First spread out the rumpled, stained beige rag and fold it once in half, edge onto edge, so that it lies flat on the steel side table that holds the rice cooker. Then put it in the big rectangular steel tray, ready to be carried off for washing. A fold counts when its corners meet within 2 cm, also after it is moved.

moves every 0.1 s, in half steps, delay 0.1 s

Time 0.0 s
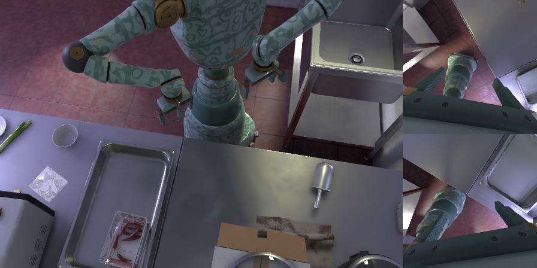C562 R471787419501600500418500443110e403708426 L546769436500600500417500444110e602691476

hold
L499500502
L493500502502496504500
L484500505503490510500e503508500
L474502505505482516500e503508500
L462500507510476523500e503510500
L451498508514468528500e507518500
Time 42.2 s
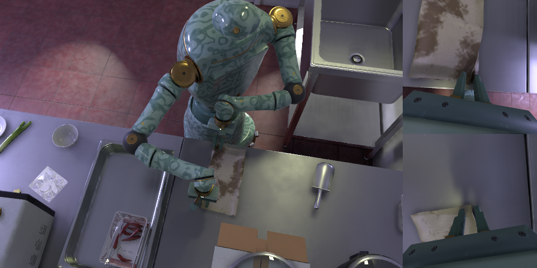C562 R494850351496598483402499519015e432793395 L510851415486590458405500531018e588805455

R503500500
R503500500500500500495 L499500502501500498495
L499500502
R502498501
L499500502
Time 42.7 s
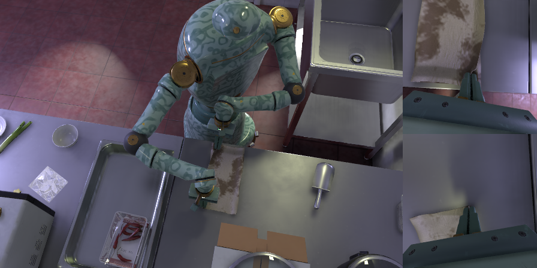C562 R494851351496599483402499519002e433793395 L510852415487590458405500531002e587805455

hold
hold
R520480497 L510480500500500503500
R539460495 L523462500
R550450493500500503500 L530454497500498503500
R550450493 L530452497500498503500
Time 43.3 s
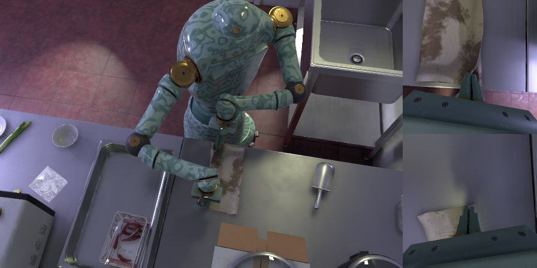C562 R499846351496599483402499519002e436793393 L512848415486590458405499531002e590803455

R552448492499498504500 L535448497500498503500
R554444491499498504500 L544444496502496504500
R560440490501500506500 L552438494502494507500
R561438489502500507500 L559432492502494507500
R560436490501498508500 L559432492502494507500e552468514
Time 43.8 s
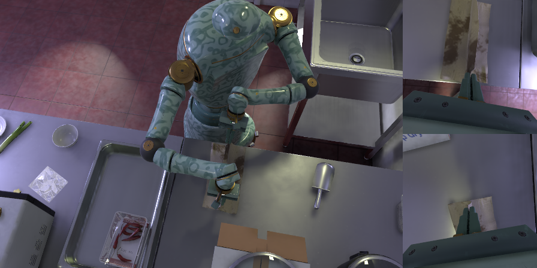C562 R513832349492598484402495518002e451789386 L523833414483590459404495528002e601795456

R556436492500498507500 L556432492502494507500e543470516
R550434493500498510500 L550432493502494507500
R538440493500498510500 L536440495503492510500
R497474500502498514500 L496476502505488514500
R457510507502496517500 L460512507503486515500
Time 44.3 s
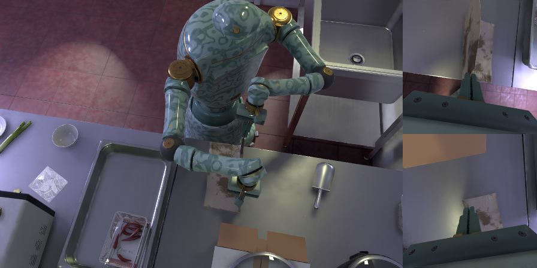C562 R527817347485598485402487516002e470777382 L536817412480589459403488523002e613786460

R443536509502496511500e460504502 L444536508503490512500
R448544508501498506500 L448546508501496508500
R458546508 L456550509
R460550510500500503500 L460554510
R458550508 L461554508500498500500
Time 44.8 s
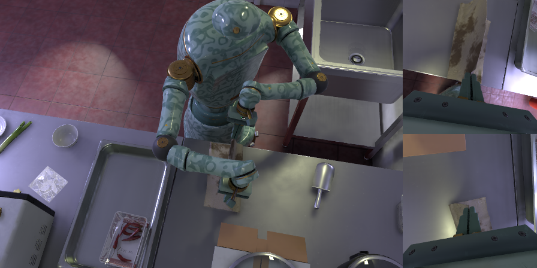C562 R516823348476596486404478514002e461779382 L525825414474588460404478514002e606793457

R460552507 L460554507e467544497
R461550508 L460554507
R464546508 L464550508
R476528505 L478532506
hold
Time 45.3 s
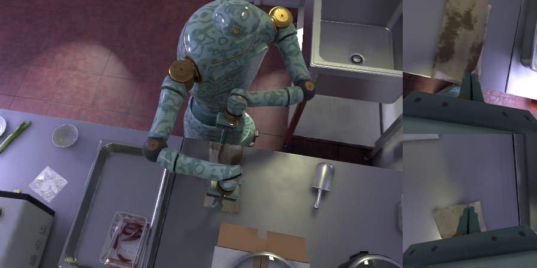C562 R505837350475596486404477514002e451786385 L514839415474588459403478514002e597803456

hold
hold
L499498502
R499502502 L496500502
R494512505500498500500 L488512506502500501500
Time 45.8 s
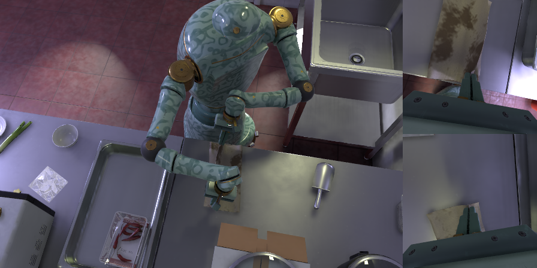C562 R504838350475596486404477514002e451787385 L513841415474588459403478514002e597804457

R486524509501496498500 L478524509504498501500
R482528511501496498500 L473528509506496499500
R480528510500496500500 L471530508506496499500
R482530511500496500500 L471530508
R483528512500496500511 L473528509503498500511
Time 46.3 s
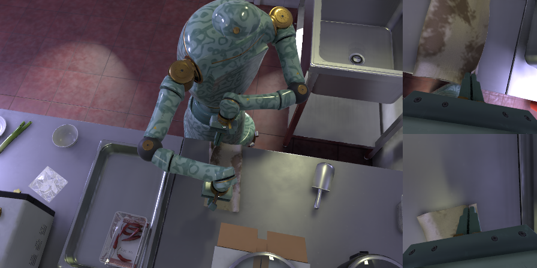C562 R501845352476596486403477512002e446790387 L508847417475589462403477511002e591806456

R483514509 L480514507503498500500
R487502507500498500513 L484500505502498501513
R488496506 L488494503
R486496505 L488494503500500500500
R484498501 L485498506
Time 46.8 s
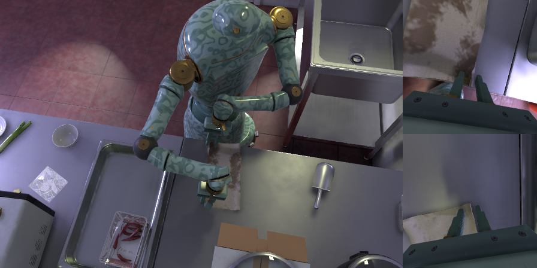C562 R497848354476596485403477509026e442791389 L503850418475590463403477509026e586808456

R482502497 L484502508
R484508495 L488506506
R490506497 L490506503
R498484499 L499486502
R511460498 L511460498
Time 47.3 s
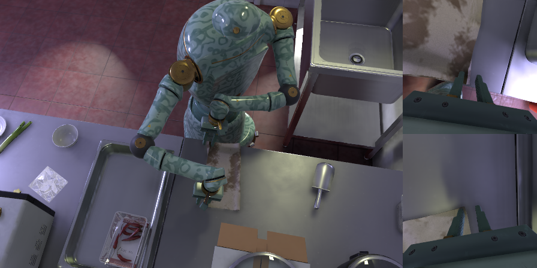C562 R493849353476596485403477509026e439791391 L499851419476590463403477509026e583808455

R532444497 L531444489
R549442495 L545442481
R538462496 L535462484
L514486495
R499498502
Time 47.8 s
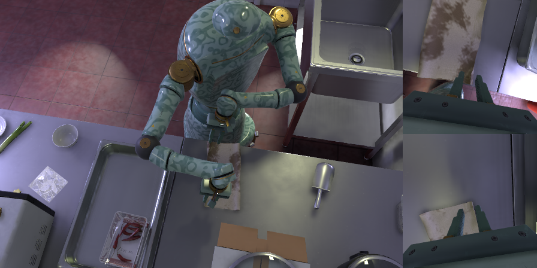C562 R500838352476596485403478509026e446787387 L506839416475590463403477509026e589801454

hold
R502498501500498500503 L499502502500500497500
R504500501503486500500 L498516506495506486500
R508502503506472499500 L497532510489510474497
R510502503507466498500 L496538512488512473500
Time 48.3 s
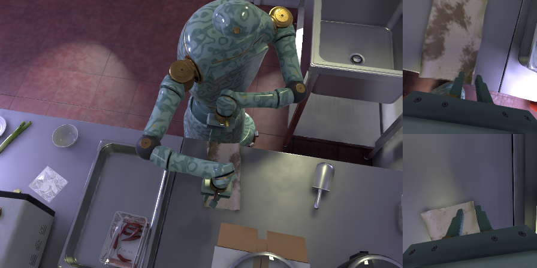C562 R501837352476596485403477508029e446787387 L506840417477590463403479510026e588801453

R510500503507464498500 L496536512490510477500
R509502502508464499500 L496530509494506485500
R509502502508464499504 L495522504498502493500
R510502503507464498500e500516503 L493518502
R510500503507466498500 L492514504
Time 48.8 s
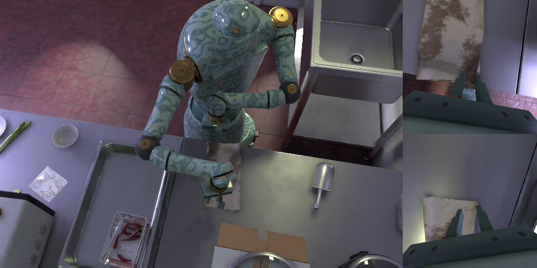C562 R503838352482597485405479475031e445789388 L505849419491590457402499519023e582801453

R510500503506466499500 L492514504
R510502503507464498504 L493514502500500500495
R509502504507464498500 L497508500
R508502503507466498500 L502508501501500498492
R509502502508466499500 L504508501
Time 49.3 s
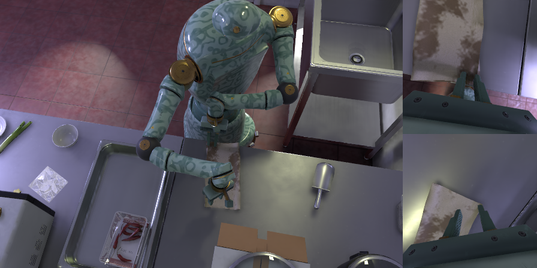C562 R506839353490599486421484441037e445792388 L504852419492590456402500519018e580802453

R509502502508464499503 L506508499502500501497
R510500503507464498500
R510500503507464498500 L506508499502500501495
R508502503506466499500 L508508499
R508502503506466499504
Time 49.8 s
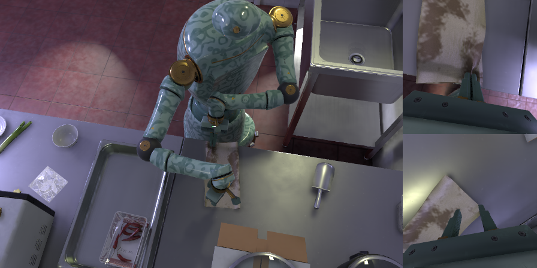C562 R509839354495599491444489418040e446794388 L505852419491590457402500519002e581802453

R510502503507466498500 L506508499
R510502503508464499500
R509502504508464499500
R508500503507466498504
R509502504507466498500
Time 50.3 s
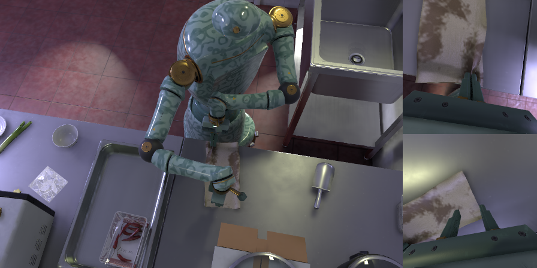C562 R511840355498600496474496403044e447795388 L505852419491590457402499519002e582802453

R510502503506468499500
R506500502504480501500
hold
R500498500500498500500
hold
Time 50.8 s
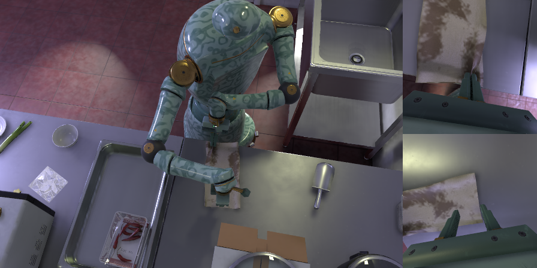C562 R513840355499600500496500400048e449796388 L505852419491590457402499519002e582802453

hold
R500500500 L500506500501500498510
L499504502501500498520
L497502500
L498492499
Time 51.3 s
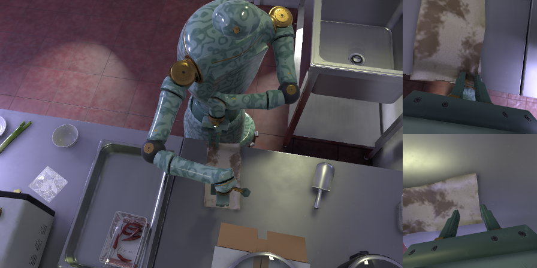C562 R513840355499600500496500400048e449797388 L505852419491590457402500519021e582802453

L504456488
L509422479e504462491
L507438485
hold
hold
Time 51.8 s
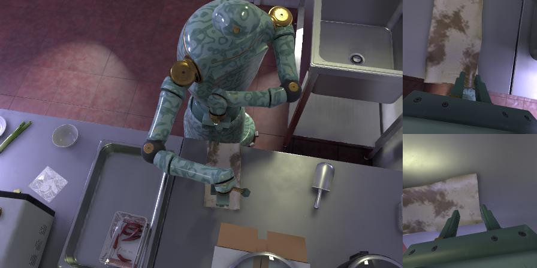C562 R513840355499600500496500400048e449796388 L506840416491590457402500519022e582796452

L500500500
R500502500 L504496501
R500514497500502500500 L526484499
R499528494500506500500 L550470498
R500536493500506500500 L562462497
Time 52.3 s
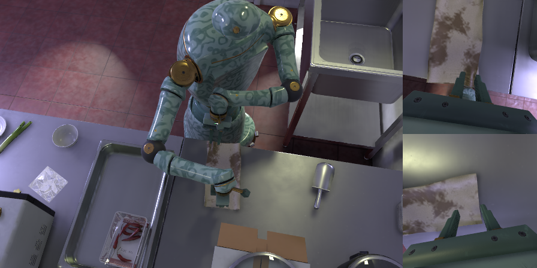C562 R513842355499600500496500400048e449797388 L508839416491590457402500519022e584795452

R500536493500506500500 L561462499
R499534492500506500500 L561462499
R499532492498506499488 L562462497
R499520494 L562464497
R500506500500500500476 L561464499e551484516
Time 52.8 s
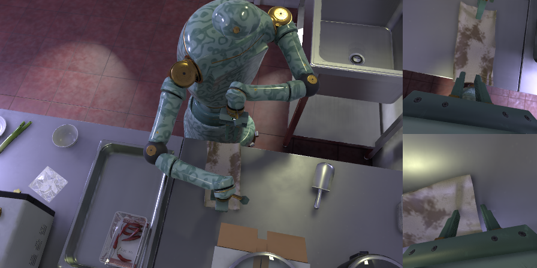C562 R513851352500600500490500401048e450802389 L525829415491590457402499519022e600789454

L561464496e548486519
R498504499499500502490 L562464494e549484522
R498504499499500502490 L561462496498500499500e547480524
R499504502500500500497 L557466498e543482523
L537478498e525488514
